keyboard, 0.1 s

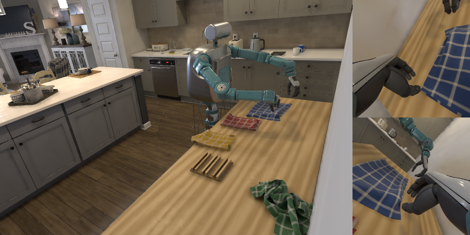R 598 662 1399, 23 93 28, 64 -36 68, 28, tips 15 25 124, 21 68 125, 4 68 125. L 807 662 1607, -9 99 8, -34 -11 94, 28, tips 15 -25 124, 21 -68 125, 4 -69 125. Base. Camera 1616, -5 43 90, 99 11 0

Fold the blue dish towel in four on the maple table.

R> a1 r3 L> r3 s1 e1 x1
